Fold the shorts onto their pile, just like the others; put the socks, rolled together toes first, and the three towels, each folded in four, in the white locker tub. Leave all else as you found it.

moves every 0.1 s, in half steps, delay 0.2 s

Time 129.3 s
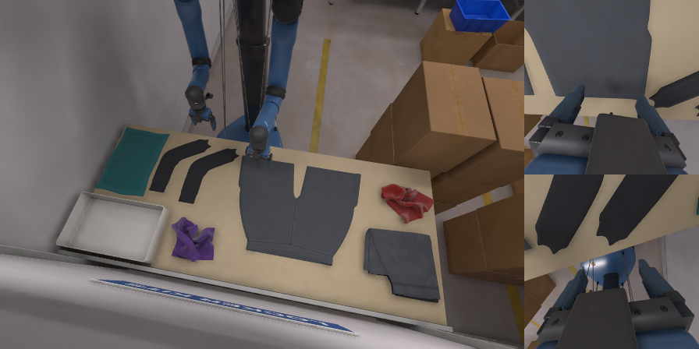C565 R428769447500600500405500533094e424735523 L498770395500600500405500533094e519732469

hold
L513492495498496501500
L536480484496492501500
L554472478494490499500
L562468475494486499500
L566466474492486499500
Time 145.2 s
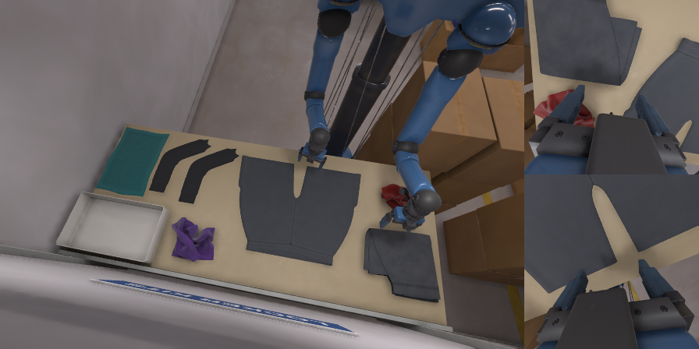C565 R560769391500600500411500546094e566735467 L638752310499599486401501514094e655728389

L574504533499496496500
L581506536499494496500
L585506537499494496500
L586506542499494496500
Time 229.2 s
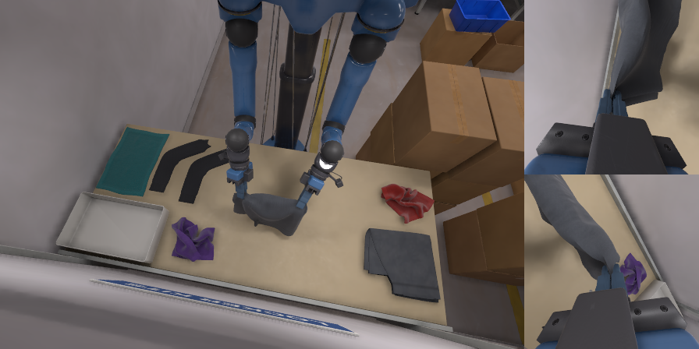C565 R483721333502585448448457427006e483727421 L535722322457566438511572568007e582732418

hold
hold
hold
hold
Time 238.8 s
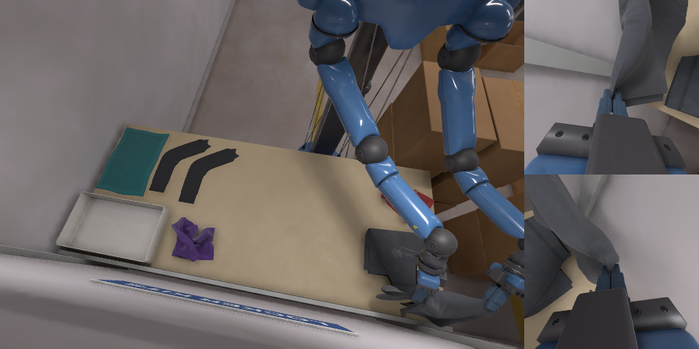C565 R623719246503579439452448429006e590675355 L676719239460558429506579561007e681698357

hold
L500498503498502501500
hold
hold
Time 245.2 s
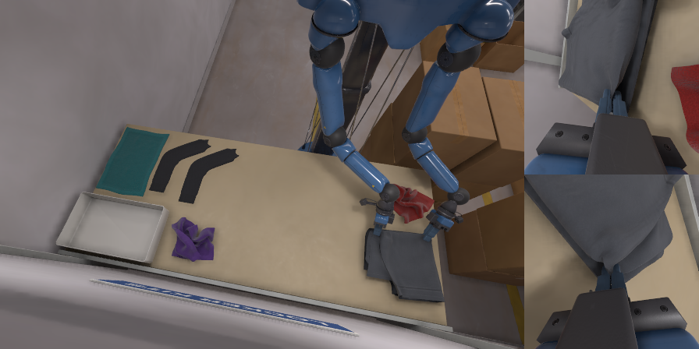C565 R632785310504585448452456424006e580726402 L685785302460565435508573568007e672733411

L500502503
R502502499
hold
hold
hold
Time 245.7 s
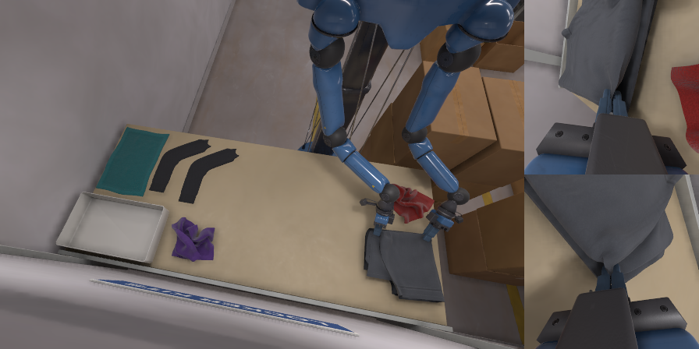C565 R632786310504585448452456424006e580726402 L685785303460565435508573568007e672733411

hold
R500498500500500500525 L500500500503500500525
R499498498
R496498495 L500498497
R497496492 L501494494
R495494491 L499498496
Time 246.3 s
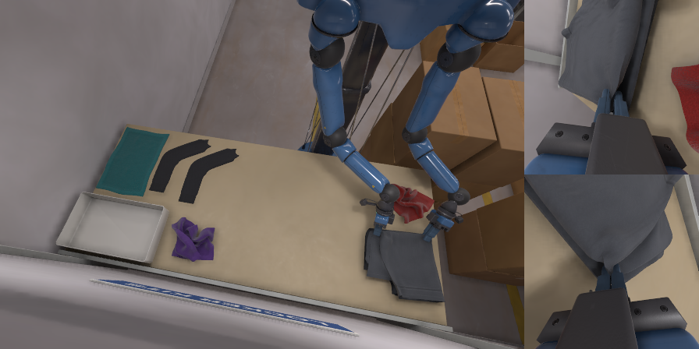C565 R632786309504585448452456424006e580726402 L685785302460565435508573568015e673733410

R495494491 L499500496
R498496494 L499498496
R499496496
R498494501 L503494500
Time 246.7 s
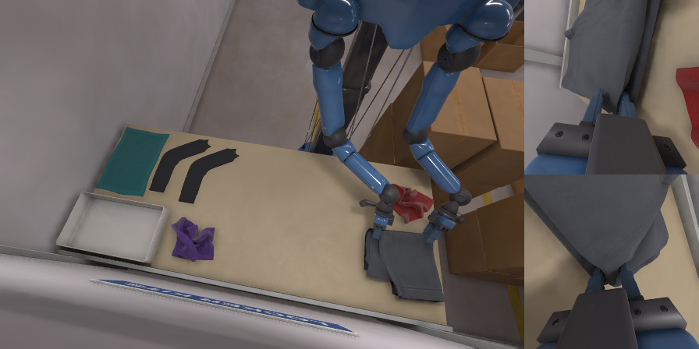C565 R631785308504585448452456424031e580726401 L685783301460566436508572569032e673733409

R499488506 L505490506
R500484510 L507486512
R498480514 L510484515
R498476517 L511482517
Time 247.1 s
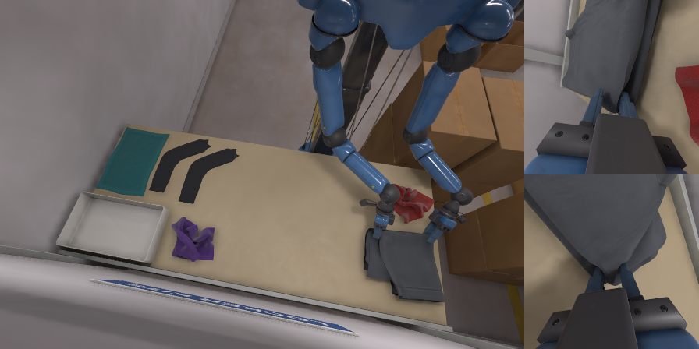C565 R631783308504585448452456424031e580726402 L686782302460566436508572569032e673733410

R498474517 L510478520
R500474516 L510478520
R500472516 L510478520
R494460515 L504462518
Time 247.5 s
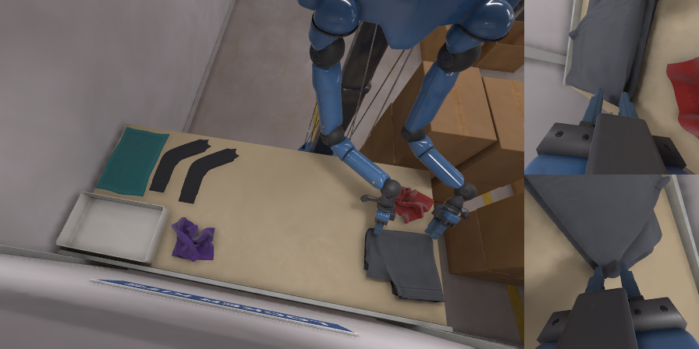C565 R630777312504585448452456424031e579727405 L688778306460566436508572569032e672734413

R487444515 L497444515
R478440517500502500500 L490442513500498500500
R468448517503504498509 L487448513501496502504
R458456515508512491500 L486458508508488504500
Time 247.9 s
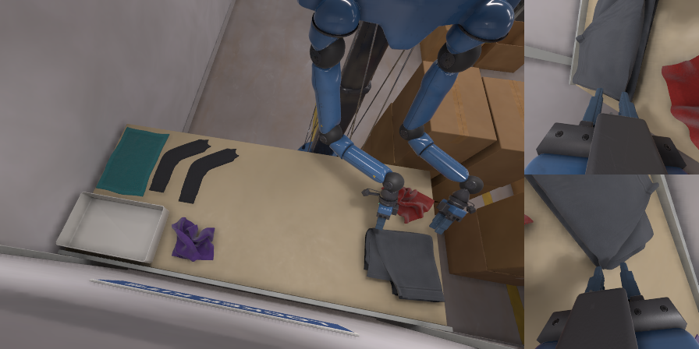C565 R628767315504585448451456424031e577729407 L689768310460566436508572569032e671734416

R451464515512520486517 L487468505515480506507
R441472513515522483500 L487472505518476506500
R433476512515522483513 L487474505519474508504
R426480509515522483500 L485474504519474508500
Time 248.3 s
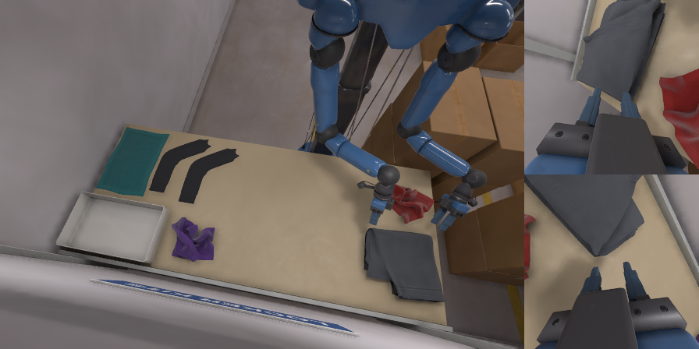C565 R619758319506588453440466427048e573730409 L686759312466569437497566575039e669735418

R425486508513520485505 L487476505519474508503
R428492505512518486500 L487478505519472508500
R437496504510516490500 L485480504519472508504
R463498501506510495500 L484482502520472510500
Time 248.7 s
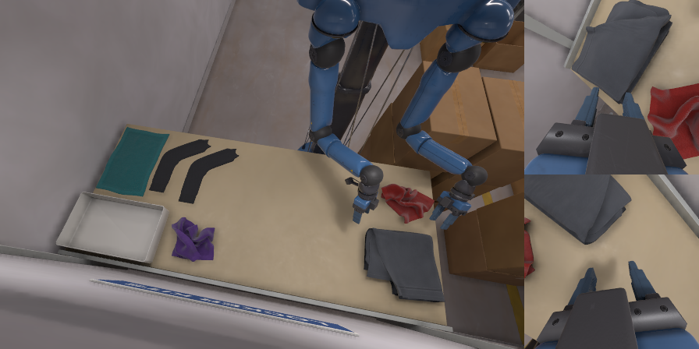C565 R602754321511592462426482435060e567732410 L683754313474577441477554581046e668735417

R489500499 L484484502520472510503
R500500497500500500500 L484486500519474508500
R502498499 L484490500521476507503
L485490497518476506500
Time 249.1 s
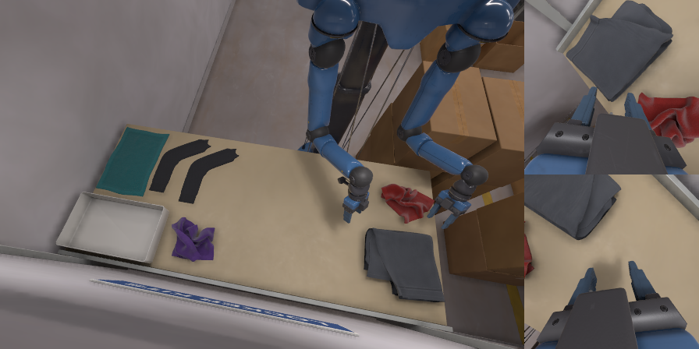C565 R596754321512593465422487439060e564732411 L679750314481584449456540581053e668734414

L485492497518476506500
L486496495518478506500
L486498495515480506505
L488498494512480506500
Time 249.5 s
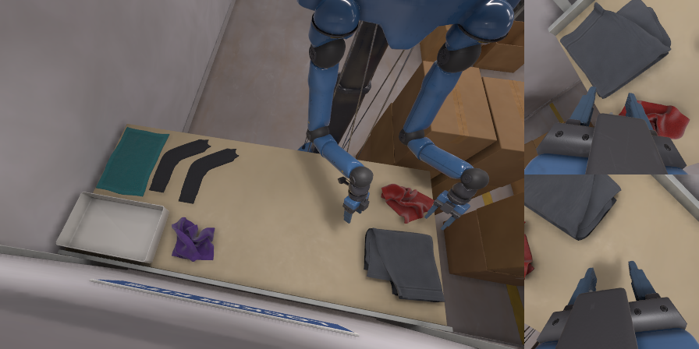C565 R596753321512593465422487439060e564732411 L676748313485590458440526576056e668733408

L488500494511484504500
L495500497507492502500
hold
hold
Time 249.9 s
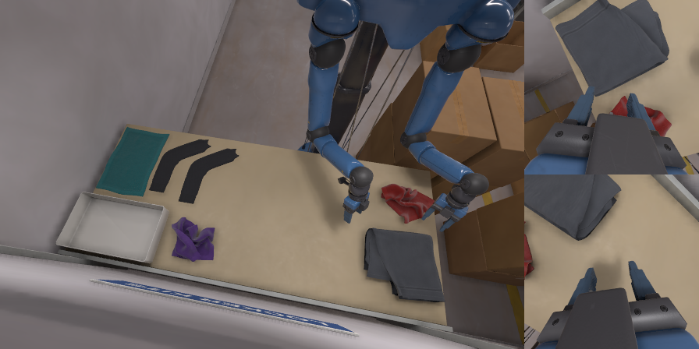C565 R596753321512593465422487439060e564732411 L673748312487593465429517569061e668731402

R516502520500494500500 L504502522501490502500
R535504538501488502500 L512506544504480505500
R544504550503486500500 L514510557505474506500
R549504556503484500500 L516510563505470506500
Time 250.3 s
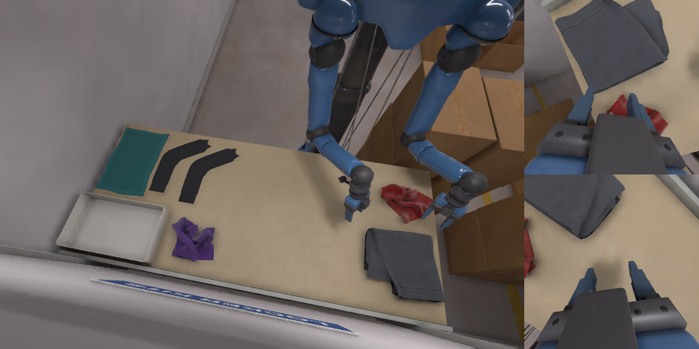C565 R598754324513593465424487437060e564732412 L674749315488593465426515565061e668732403

R554506559503482500500 L519512569507468505500
R555508561503480500500 L518514572507468505500
R556506562503480500500 L518514572507466505500
R556506562503480500500 L518512572505466506500
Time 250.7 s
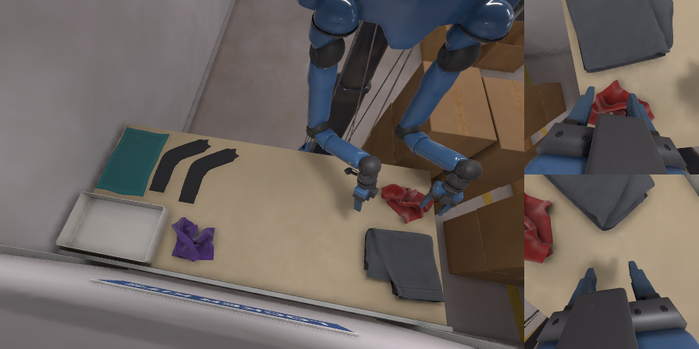C565 R610755336517594469432488427060e564733417 L678751329492594467412509546061e666734415

R556506558503482500500 L520512571505468506500
R550506555504482499500 L518512565507472505500
R544506550504484499500 L514512557507474505500
R538504542503486500500 L513510549505478503500
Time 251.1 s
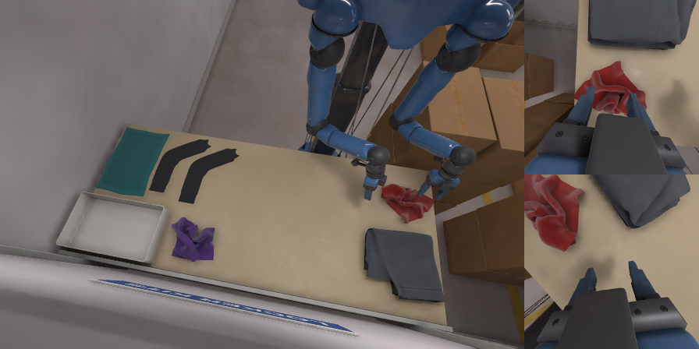C565 R622757350520594473444489418060e565734422 L682754345495595469403503523061e663735429

R521502524 L507504528503488500500
L502500509500496500500
hold
hold
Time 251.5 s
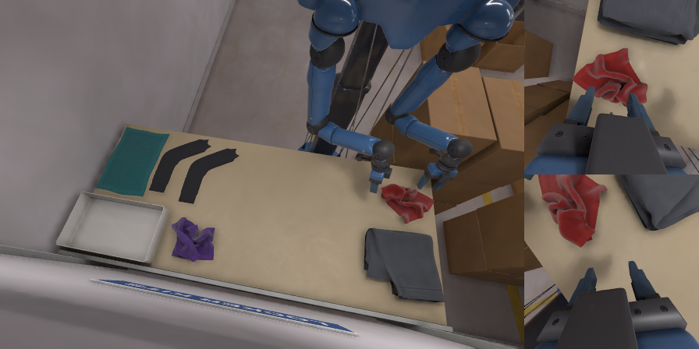C565 R628757357522595476451490414060e565734424 L684756354498596471401501510061e660735438

hold
hold
L502500499
hold
hold
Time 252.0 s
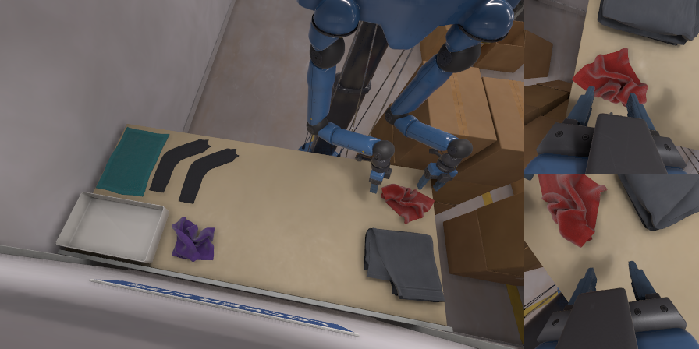C565 R628757357522595477451490414060e565734424 L684756353497596471401500510061e660735438

hold
R520500490499504498500 L512502499502508499500
R540500479500506497497 L522502498503518498497
R548502477500508497500 L528504496505522496500
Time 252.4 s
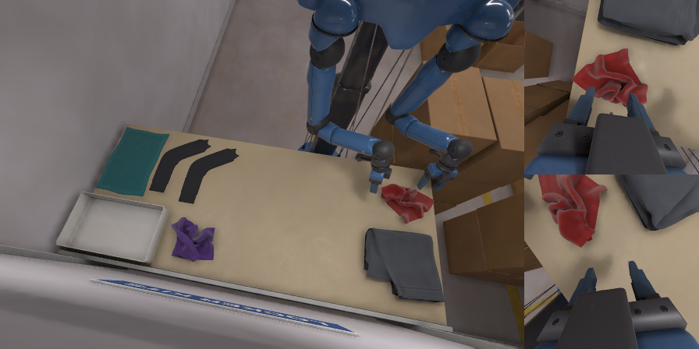C565 R629757357522595476450490414060e565734424 L685756353497596471401501511061e660735437

R550504476499510496500 L529506495505524496500
R552506475499510496500 L530506497505526496496
R552508475499510496496 L530508499506528495496
R550510473499510496500 L530512499506528495500
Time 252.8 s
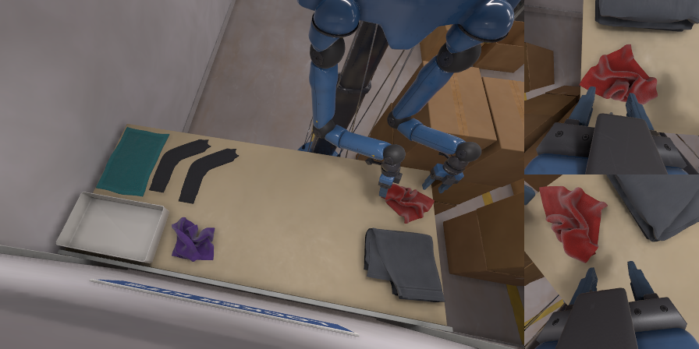C565 R640758351523594475444492417057e571733418 L691757352495597475404502528056e661735432

R550512473499510496500 L529516498506530495500
R552516475499512496500 L529518498506532495500
R550518473501512494495 L529520498506532495496
R547520473501512494500 L529522498505532493500
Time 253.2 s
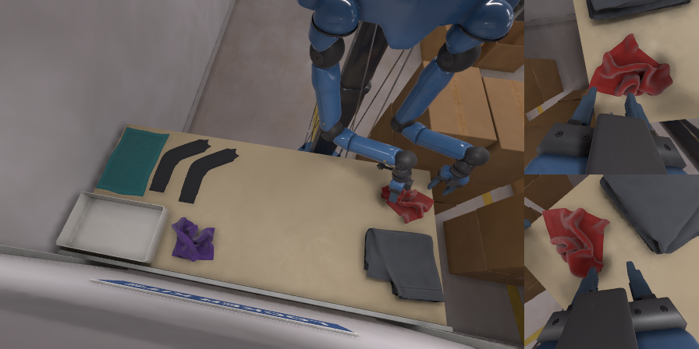C565 R653762344524593472436493423053e581729411 L698761352493598482415503553054e665735426

R544522475499512496500 L524526499505534493500
R541526478498514494500 L523528500506534495500
R538528478498514494495 L521530501508534494496
R533528477499512496500 L518532501508534494500
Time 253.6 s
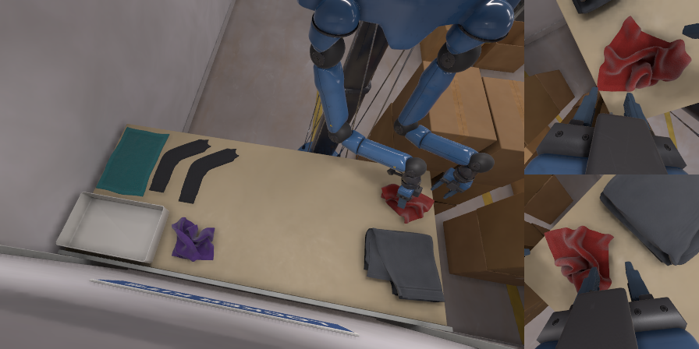C565 R662766339524592470430495429048e586726408 L703766351493599487429504571050e667735423

R530528479501512494500 L514532499506534495500
R526530482501512494500 L511532501505534493500
R522530483499512496497 L507532502505532493497
R518530484499512496500 L506532501506530495500
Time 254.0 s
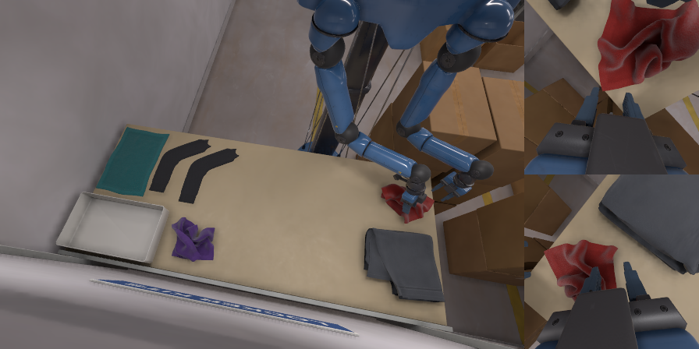C565 R669773334524591468423498437043e592722404 L707773351494600494451502587046e669735420

R515532486499510496500 L504532502505528496500
R511534489499508498500 L501536502502524496500
R508538491500506500500 L500540500500520497500
R507540489500506500500 L500542500500516497500
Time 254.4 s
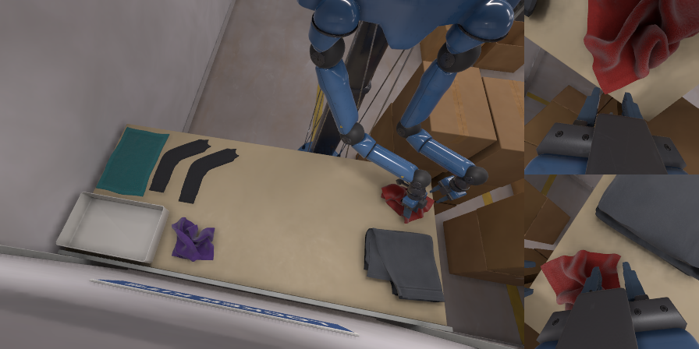C565 R673782331524591465417500444040e597718401 L708782352497600499474500597043e669735420

R504542489500506500500 L501544502500514497500
R504538492500504500500 L501542502500514497500
R501534494500504500500 L500538500500512497500
R500520497 L500522500500508497500
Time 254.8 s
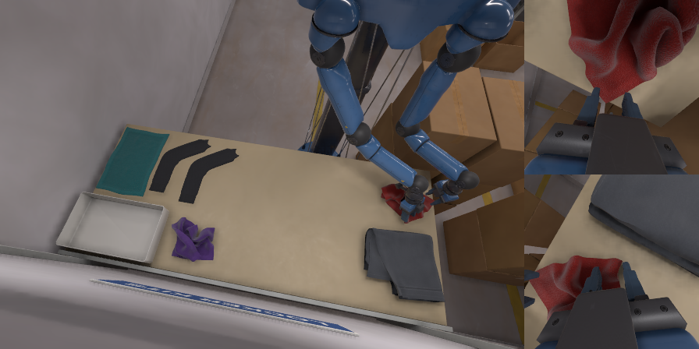C565 R675791328522591464415500447040e602714397 L709792352499600500486500599043e668735420

hold
L498498501
hold
hold
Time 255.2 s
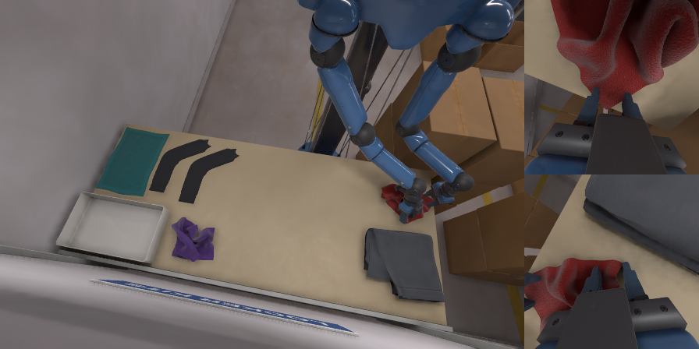C565 R675793328522591464414500448040e603712396 L709795352500600500489500599043e668735420

hold
L500500500
R499502498 L500502500
R500504497
R502504499 L500502500
R502504499 L500502500
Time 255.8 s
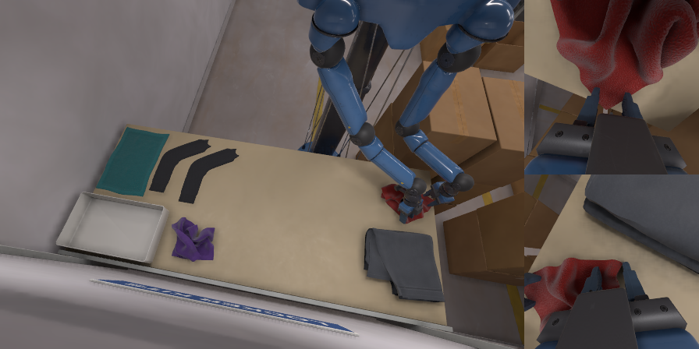C565 R675794328522591464415500448040e603712396 L709795352500600500489500599043e668735421

L500502500
R502502499 L500502500
R502504499 L500504500
hold
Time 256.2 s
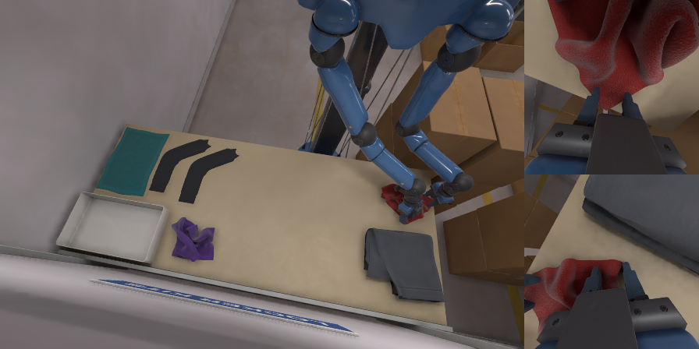C565 R675794327522591464415500448040e604711395 L709795352500600500489500599043e668735421

R499504498 L500504500
hold
hold
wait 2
R500504500500500500490 L500506500500500500490
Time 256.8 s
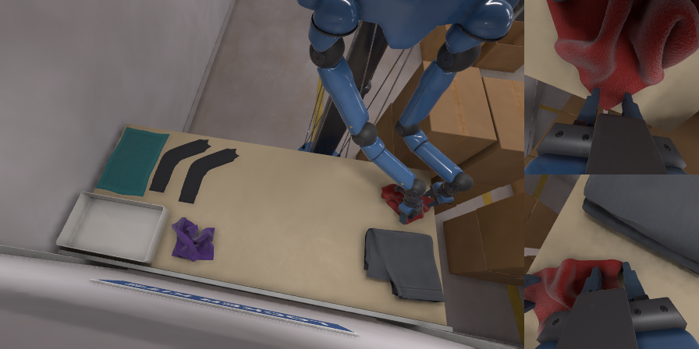C565 R675795327522591464415500448040e605710394 L709796352500600500489500599043e668735421

R500506500
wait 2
L500504500
R499506498 L500504500501500502497
L500506500
hold
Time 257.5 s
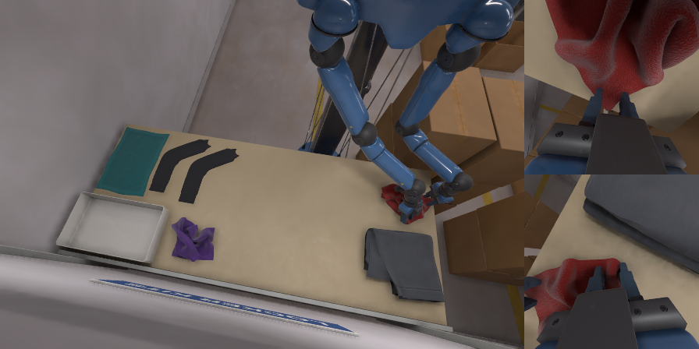C565 R675795327523591464415501448030e605710394 L709796352501600500489500599033e668735421

R499506498498500501490 L500504500500500500490
hold
R497508500500500503497 L501506502
hold
